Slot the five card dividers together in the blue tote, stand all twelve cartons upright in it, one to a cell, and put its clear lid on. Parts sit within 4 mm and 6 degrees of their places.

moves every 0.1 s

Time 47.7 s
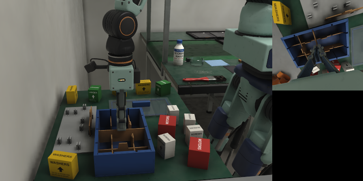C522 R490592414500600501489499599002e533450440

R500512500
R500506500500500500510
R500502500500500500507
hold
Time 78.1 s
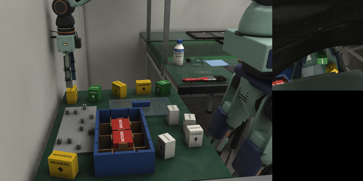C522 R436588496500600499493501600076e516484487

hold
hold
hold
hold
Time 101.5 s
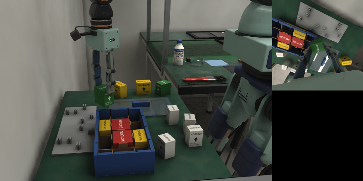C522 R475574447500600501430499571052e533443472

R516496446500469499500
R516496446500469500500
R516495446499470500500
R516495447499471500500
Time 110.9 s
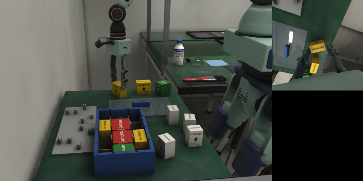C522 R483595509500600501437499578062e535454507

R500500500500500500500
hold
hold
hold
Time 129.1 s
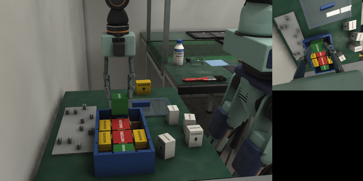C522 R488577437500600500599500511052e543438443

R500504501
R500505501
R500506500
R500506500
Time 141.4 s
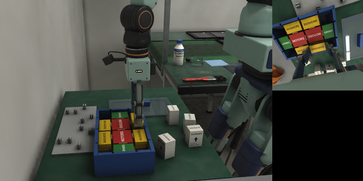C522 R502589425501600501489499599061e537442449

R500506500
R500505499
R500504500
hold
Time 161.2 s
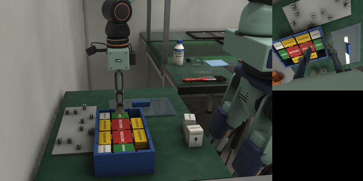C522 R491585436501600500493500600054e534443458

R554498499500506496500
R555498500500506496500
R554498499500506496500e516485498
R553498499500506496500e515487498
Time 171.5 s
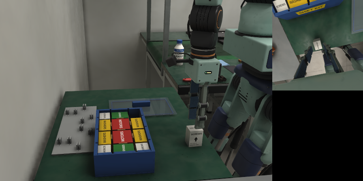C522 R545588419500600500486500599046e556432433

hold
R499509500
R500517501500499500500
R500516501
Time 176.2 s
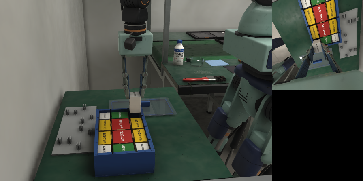C522 R500576438500600500401500489032e538438479

R500504499
R500505500
R500505500500499500500
R500505500
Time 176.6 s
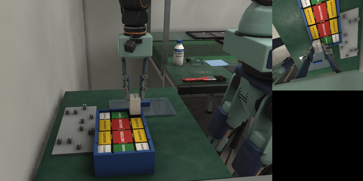C522 R500578438500600500401500489032e537439478

R500505500
R500505500
R501506501
R501506501
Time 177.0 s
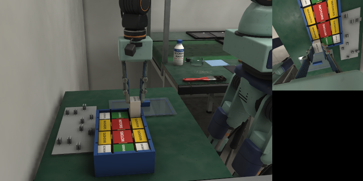C522 R500580438500600500401500488032e536440477

R500506500
R500505500
R500505500
R500505500
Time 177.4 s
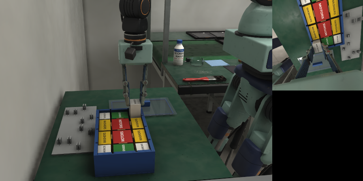C522 R500583438500600500401500489032e535442477

R500506500
R500506500
R500505500
R500505500
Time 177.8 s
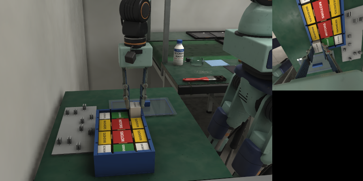C522 R500585438500600500401500488032e533443476

R500506500
R500506500
R500505500
R500505500
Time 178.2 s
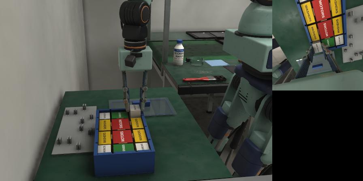C522 R500588438500600500401500489032e532445475

R500505500
hold
hold
hold
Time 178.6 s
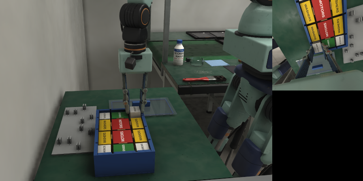C522 R500589438500600500401500489032e531445475

R500500500500500500510
R500500500500500500509
hold
hold
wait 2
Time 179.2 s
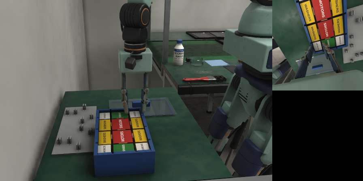C522 R500589438500600500401500489041e531445475

R501493507500504500500
R503487516500509500489
R504490522500518500500
R504498524500528500500
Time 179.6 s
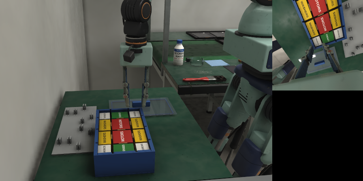C522 R501586443500600500400500498038e535442477

R504502525500532500500
R504503525500533500500
R505503525500533500500e503497506
R504504524500533500500e503498506
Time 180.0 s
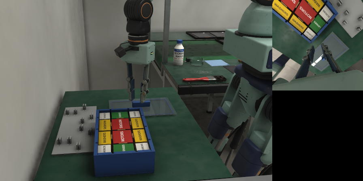C522 R503587455500600500413500550030e537439479

R504504524500533500500e503498503
R505504523500532500500e502498501
R504503523500532500500e502498501
R504504524500532500500e501499502
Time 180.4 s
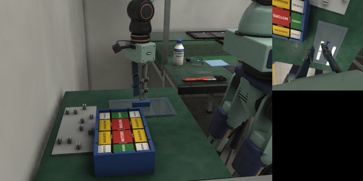C522 R504588465500600500448500585030e538438480

R504504525500531500500e501500504
R505506525500528500500e500501505
R504510522500519500500e496505506
R503514517500509500500
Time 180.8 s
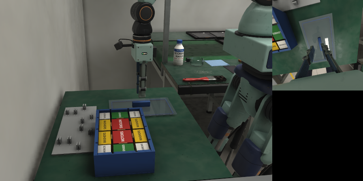C522 R506590475500600500483500598030e538439483

R501512510
R501508504
hold
hold
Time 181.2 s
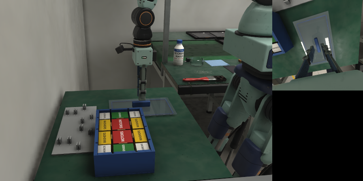C522 R506595478500600500487500599030e535442484

hold
R500500500
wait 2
R500511500501501500500
R500522500
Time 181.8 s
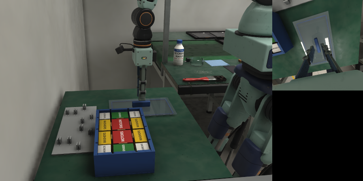C522 R506597478500600500488500599030e534443483

R499521499
R499513500
R500506500500500500500
hold
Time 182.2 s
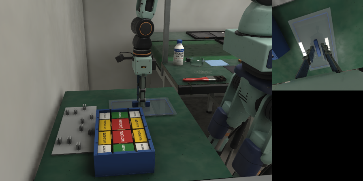C522 R506603478500600501488499599030e530448481

hold
R500500500500500500470
hold
hold
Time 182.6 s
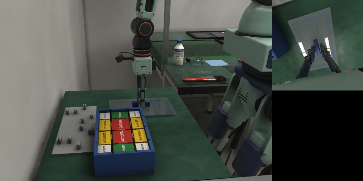C522 R506603478500600501488499599022e530449481

hold
hold
hold
hold
hold
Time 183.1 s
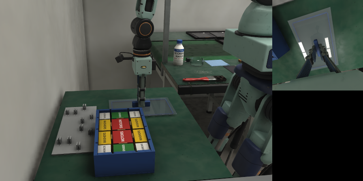C522 R506603478500600501488499599013e530449481

R500487500
R500473499
R499461493500499500500
R497456487500497500500
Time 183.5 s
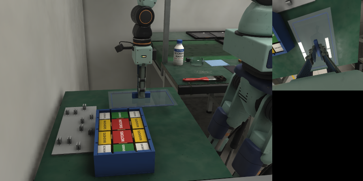C522 R506593477500600501487499599013e536441482

R493461476500487500500
R490472466500478499500
R489483462500472499500
R489489462499469500500
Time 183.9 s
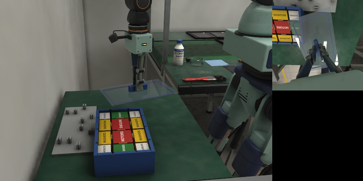C522 R502580462500600501454499589013e543434478

R490494463499468500500
R490496462499468500500
R489498461500469500500
R490500462500469500500
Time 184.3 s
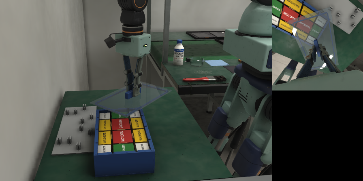C522 R498579446501600501418500558013e540436475

R490500461499469500500
R490500462499469501500
R489500462499468501500
R490501462500470500500
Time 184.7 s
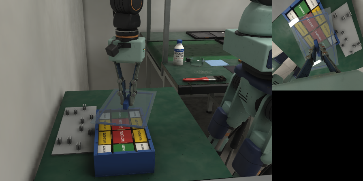C522 R494579429500600500401500514013e534441471

R490501462500475500500e486518490
R490503464499481501500
R492506473499489501500
R495509482
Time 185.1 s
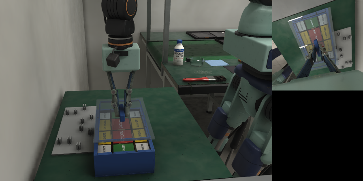C522 R491581415500600501401500489013e529449465

R498509491500499500500
R500506497
R500502500
hold
hold
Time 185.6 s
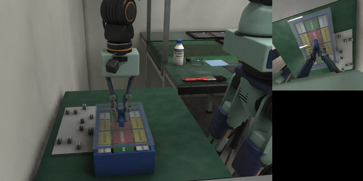C522 R490583414500600500401500489013e527451463

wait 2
R500501500
R500503501
R501505501
R501506500
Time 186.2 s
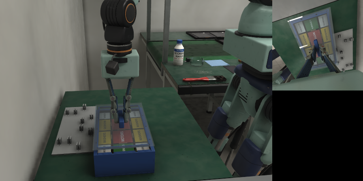C522 R490585414500600500401500489013e527452463

R500506500
R500505500
R500505500
R500505500
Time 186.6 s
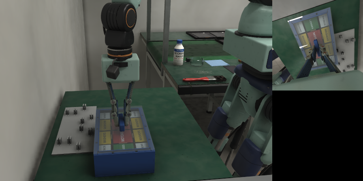C522 R490587414500600500401500489013e526453462

R500505500
R500504500
hold
hold
R499500500
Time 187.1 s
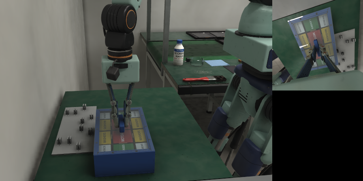C522 R490588414500600500401500489013e526454462

hold
hold
hold
R500500500
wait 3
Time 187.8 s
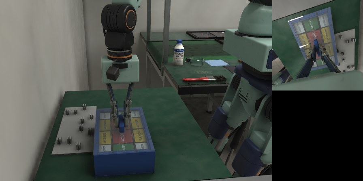C522 R490588414500600500401500489013e526454462

R500500500500500500519
hold
hold
hold
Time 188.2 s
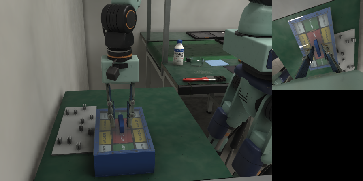C522 R490588414500600500401500489032e526454462

R500499500
R500493500
R500485500500500500540
R501472501500500500540
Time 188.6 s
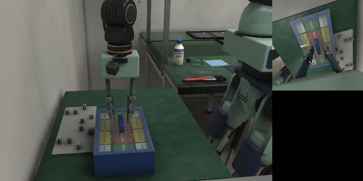C522 R490583414500600500401500489039e527452463

R504462502500500500540
R510457504500500500535
R516458507
R520463509
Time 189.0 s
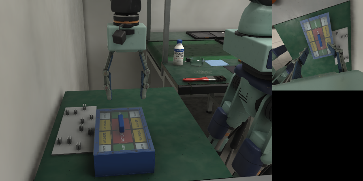C522 R494567416499600500401499489080e536439468

R520470510
R516478508
R511487505
R506494502
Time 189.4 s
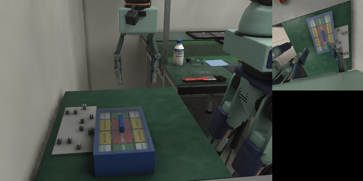C522 R501557419500600500401500489080e545431471

hold
hold
hold
hold
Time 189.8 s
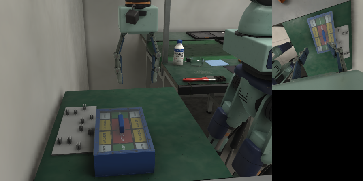C522 R502557420500600500401500489080e545431471

hold
hold
hold
hold
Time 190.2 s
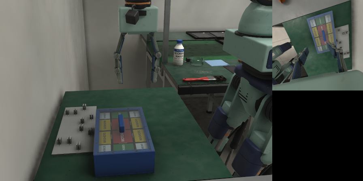C522 R502557420500600500401500489080e545431471

hold
hold
hold
hold
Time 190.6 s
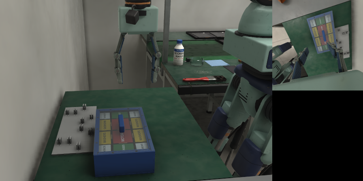C522 R502557420500600500401500489080e545431471

done
